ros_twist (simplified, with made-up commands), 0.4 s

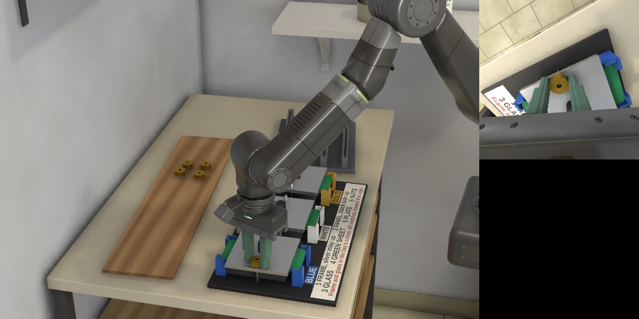R 493 359 67, 0 -1 -100, 97 -25 0, 26. Base. Camera 17 1526 948, 35 -81 -47, -92 -39 -2

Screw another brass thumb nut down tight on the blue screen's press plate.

twist: {linear: {x: 0.000, y: 0.000, z: 0.000}, angular: {x: -0.02, y: 0.01, z: -0.58}}
gripper: {position: 0.041}
cmd_vel: {linear: {x: 0.000, y: 0.000}, angular: {z: 0.000}}
